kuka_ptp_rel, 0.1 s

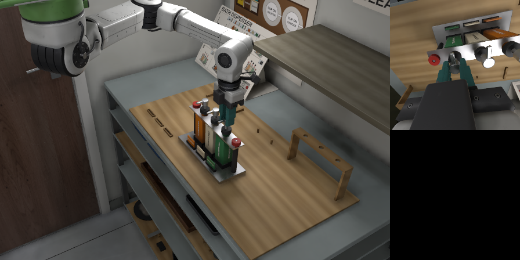R joints -37 87 99 101 -85 -81 116, 766 -111 205, 0 -1 -100, -1 100 -1, 22. Torso joints 565. Base. Camera 154 -934 950, 41 68 -61, 86 -51 0

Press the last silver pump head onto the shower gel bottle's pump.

PTP_REL {A1 -0.05, A2 -0.22, A3 0.20, A4 0.07, A5 0.26, A6 0.14, A7 -0.08}
GRIP(13.2)
